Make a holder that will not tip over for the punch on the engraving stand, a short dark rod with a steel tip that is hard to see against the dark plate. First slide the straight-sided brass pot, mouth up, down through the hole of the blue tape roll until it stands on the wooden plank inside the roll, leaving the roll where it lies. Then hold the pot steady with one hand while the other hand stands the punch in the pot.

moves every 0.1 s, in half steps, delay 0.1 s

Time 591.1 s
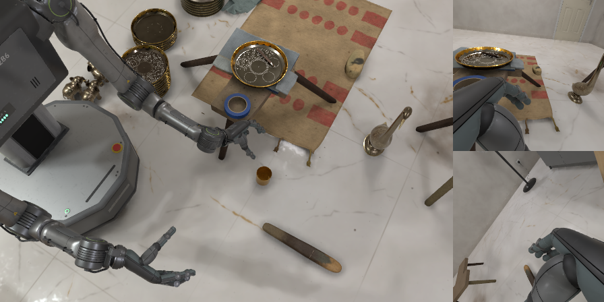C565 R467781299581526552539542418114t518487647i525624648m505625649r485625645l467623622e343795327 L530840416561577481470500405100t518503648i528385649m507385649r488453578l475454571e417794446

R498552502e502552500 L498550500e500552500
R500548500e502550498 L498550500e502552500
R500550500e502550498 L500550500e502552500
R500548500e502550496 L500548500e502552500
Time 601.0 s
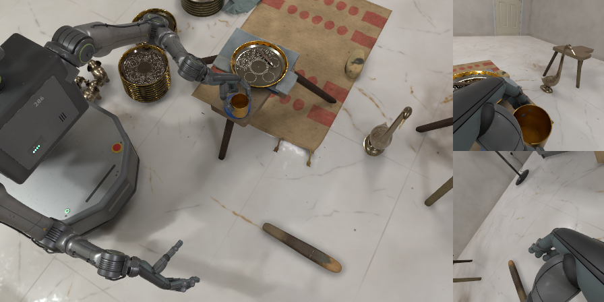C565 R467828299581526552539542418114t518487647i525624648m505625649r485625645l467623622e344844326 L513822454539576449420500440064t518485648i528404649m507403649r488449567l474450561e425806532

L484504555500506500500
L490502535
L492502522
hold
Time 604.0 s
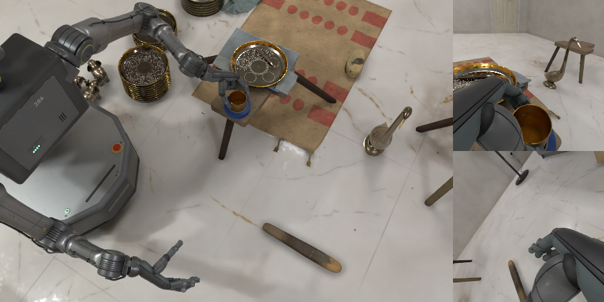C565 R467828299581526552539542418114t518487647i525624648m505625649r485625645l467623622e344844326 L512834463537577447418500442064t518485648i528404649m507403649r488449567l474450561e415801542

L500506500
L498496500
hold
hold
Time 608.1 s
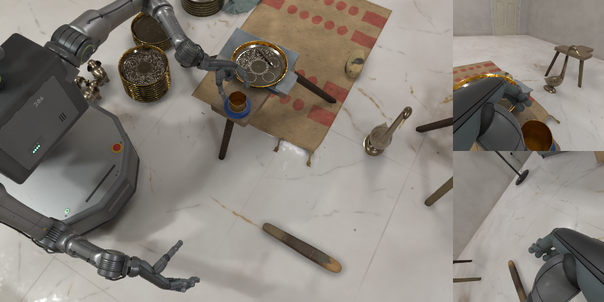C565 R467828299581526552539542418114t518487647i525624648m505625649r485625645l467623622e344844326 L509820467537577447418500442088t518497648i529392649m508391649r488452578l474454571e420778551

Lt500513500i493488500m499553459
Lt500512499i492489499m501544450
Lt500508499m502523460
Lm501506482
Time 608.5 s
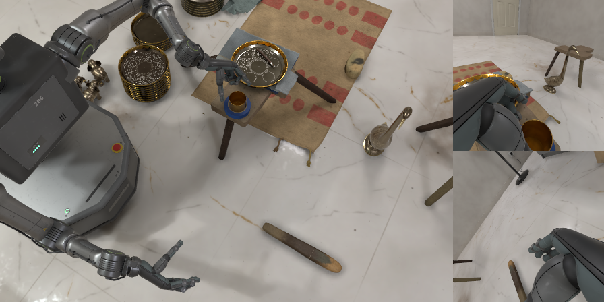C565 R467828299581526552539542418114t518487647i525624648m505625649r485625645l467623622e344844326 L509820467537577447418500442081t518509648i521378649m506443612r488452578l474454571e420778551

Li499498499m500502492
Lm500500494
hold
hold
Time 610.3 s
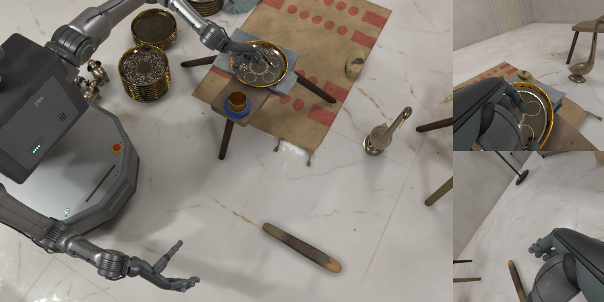C565 R467828299581526552539542418114t518487647i525624648m505625649r485625645l467623622e344844326 L526826495520593470419499441032t519479631i519409634m507448588r488452578l474454571e427766550

L563518599529498518500t501490498i501510499
L563518597529496518500t501492499i501506500
L558522590529496518500i501505500
L553528580525498516500t500499500
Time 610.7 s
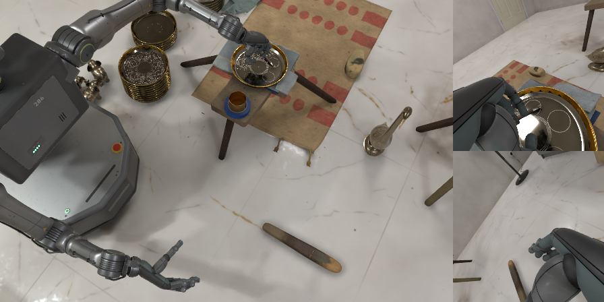C565 R467828299581526552539542418114t518487647i525624648m505625649r485625645l467623622e344844326 L537829513509599485420498440017t520469628i520421630m507448588r488452578l474454571e433772545

L540536561521498511500
L529540544516498507500t500499500
L516542525t500500499i500502499
L507540513506500500500t500501500i499500500
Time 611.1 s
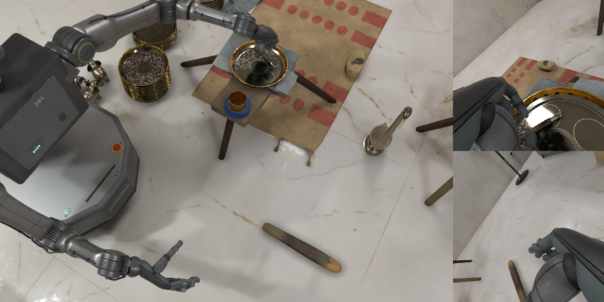C565 R467828299581526552539542418114t518487647i525624648m505625649r485625645l467623622e344844326 L543834524501600496420498439015t520468628i521423630m507448588r488452578l474454571e440780537

L502532504t500499500
L500522500
L500510502
hold
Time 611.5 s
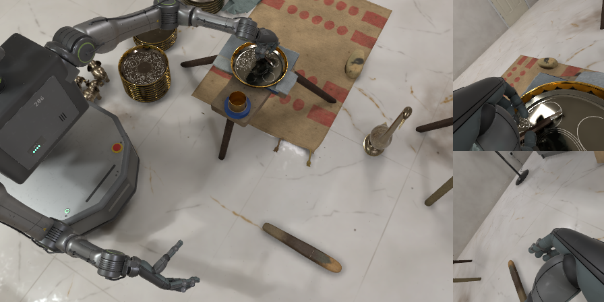C565 R467828299581526552539542418114t518487647i525624648m505625649r485625645l467623622e344844326 L545841527499600500420499439014t520467628i521423630m507448588r488452578l474454571e440785534

L498500500
hold
hold
hold
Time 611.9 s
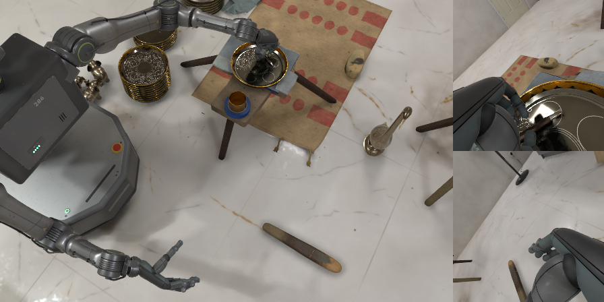C565 R467828299581526552539542418114t518487647i525624648m505625649r485625645l467623622e344844326 L545843527500600500421500439013t520466628i521423630m507448588r488452578l474454571e440786534

hold
L500500498
L500502498
L500506496
L500508496
L500508496
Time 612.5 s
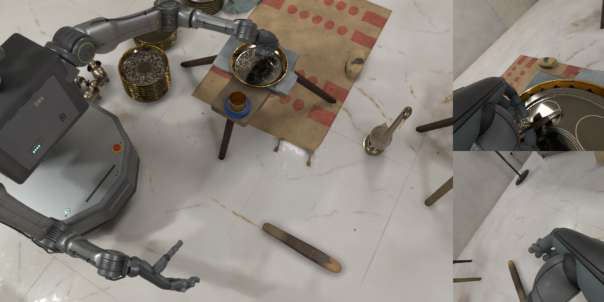C565 R467828299581526552539542418114t518487647i525624648m505625649r485625645l467623622e344844326 L545844527500600500421500439013t520466628i521423630m507448588r488452578l474454571e440787533

L500508498
L500508498
L498510500500498500500
L498510500
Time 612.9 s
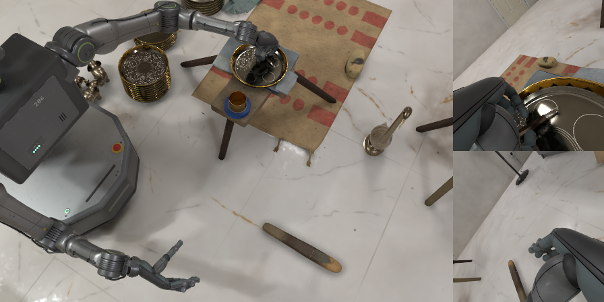C565 R467828299581526552539542418114t518487647i525624648m505625649r485625645l467623622e344844326 L545846526500600500421500439013t520466628i521423630m507448588r488452578l474454571e440788532

L498510500
L500510500
L500510500
L498510500
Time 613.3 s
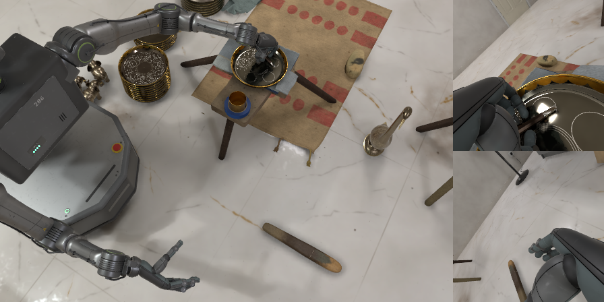C565 R467828299581526552539542418114t518487647i525624648m505625649r485625645l467623622e344844326 L545848526499600500421499439013t520466628i521423630m507448588r488452578l474454571e440790531

L498496500
Lt501499500i500499501
hold
hold
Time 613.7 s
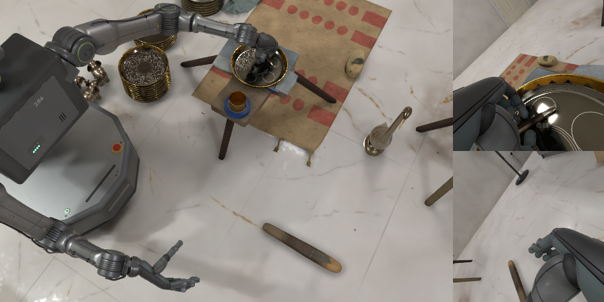C565 R467828299581526552539542418114t518487647i525624648m505625649r485625645l467623622e344844326 L545848526500600500421500439012t520466628i521423629m507448588r488452578l474454571e440790531

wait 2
L498498498
Lt500499500i500501500
L498500500t499496500i500505500
hold
Lt500496500
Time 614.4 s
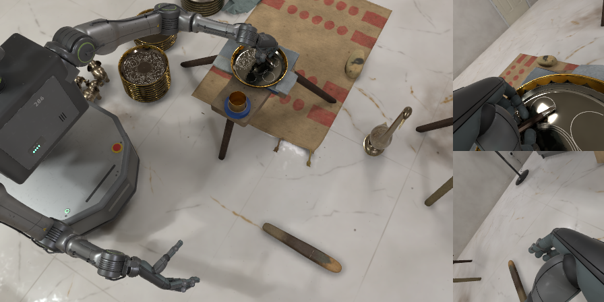C565 R467828299581526552539542418114t518487647i525624648m505625649r485625645l467623622e344844326 L545848526500600500421500439009t520463628i521426629m507448588r488452578l474454571e440790531

Li500504500
Li500504501
Lt500498500i500504501
Lt500497500i500504501
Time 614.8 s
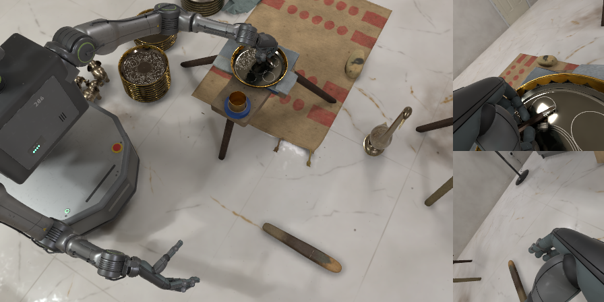C565 R467828299581526552539542418114t518487647i525624648m505625649r485625645l467623622e344844326 L545848527500600500421500439003t521460628i522430629m507448588r488452578l474454571e440790531

Lt500496500i501505500
Lt500499500i500500501
Lt501496498i501504498m500500499r500500499l501500499
Lt501491495i501508495m500500496r500500496l501500497
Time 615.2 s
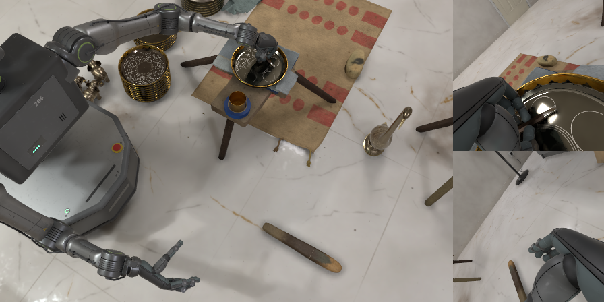C565 R467828299581526552539542418114t518487647i525624648m505625649r485625645l467623622e344844326 L545848527500600500421500439000t521459628i522432630m507448588r488452578l474454571e440790531

L500498498t501487493i502512493
L500490498m500500496r500500496l501500497
L500478498t502487494i503512494m500500496r500500497l501499497
L500458500m500500496r500500497
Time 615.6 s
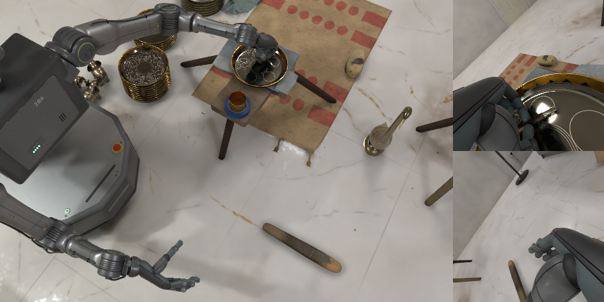C565 R467828299581526552539542418114t518487647i525624648m505625649r485625645l467623622e344844326 L545848526499600500421499439000t520457627i522434629m508448584r488452574l475453567e440790531

L498440500m500500496r500500497l500499497
L498424500i499512493m500500496r500499497l500500497
L498418500
L500436500m500500497r500499497l500499497
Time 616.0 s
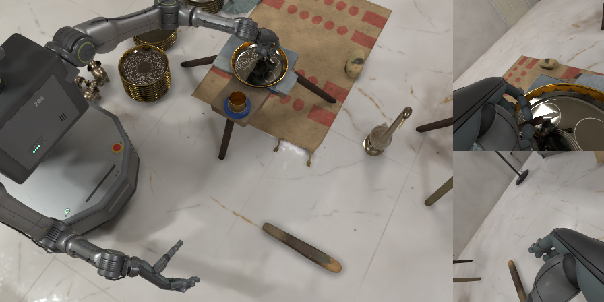C565 R467828299581526552539542418114t518487647i525624648m505625649r485625645l467623622e344844326 L545839526500600500421500439000t520456627i526434630m508448578r489452570l475452563e441785534

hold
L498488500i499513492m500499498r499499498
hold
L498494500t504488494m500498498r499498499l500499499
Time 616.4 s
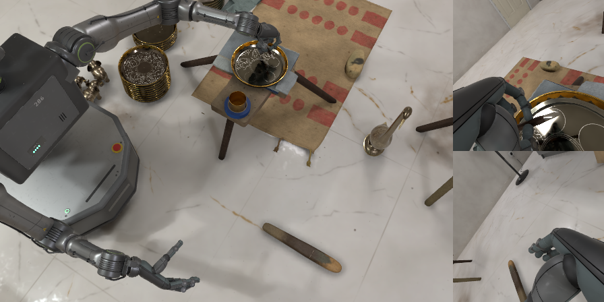C565 R467828299581526552539542418114t518487647i525624648m505625649r485625645l467623622e344844326 L545833526499600500421499439000t520456627i528434630m508448576r488451568l474451561e442780536

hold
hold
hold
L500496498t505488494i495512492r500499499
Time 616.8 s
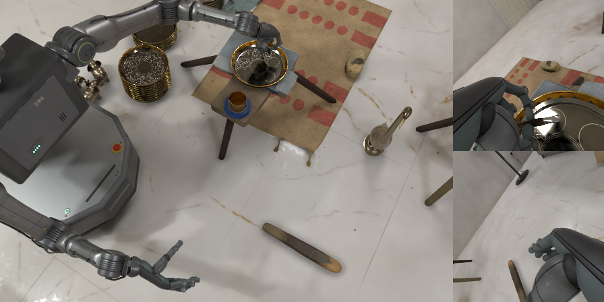C565 R467828299581526552539542418114t518487647i525624648m505625649r485625645l467623622e344844326 L545833526499600500421499439000t520456627i530435629m508446574r488450567l474450560e441780536

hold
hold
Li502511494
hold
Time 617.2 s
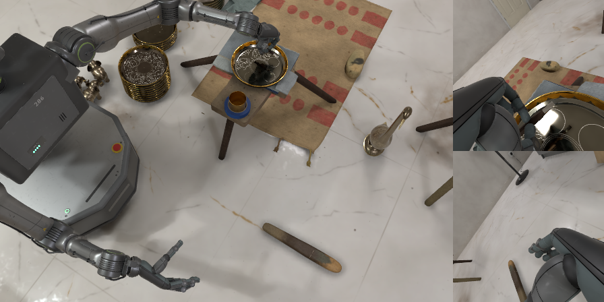C565 R467828299581526552539542418114t518487647i525624648m505625649r485625645l467623622e344844326 L546833526499600500421499439000t523457628i522434629m508446574r488449567l474450560e442780535

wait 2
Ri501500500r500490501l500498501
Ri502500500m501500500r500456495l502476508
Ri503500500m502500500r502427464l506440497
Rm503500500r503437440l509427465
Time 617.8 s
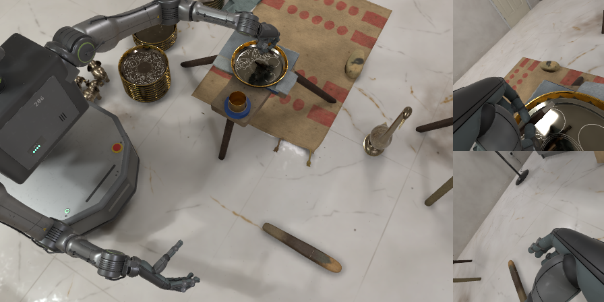C565 R467828299581526552539542418114t518487647i526624649m505625649r485596644l468609628e344844326 L546833526499600500421500439000t523457628i522434629m508446574r488449566l474450560e442780535

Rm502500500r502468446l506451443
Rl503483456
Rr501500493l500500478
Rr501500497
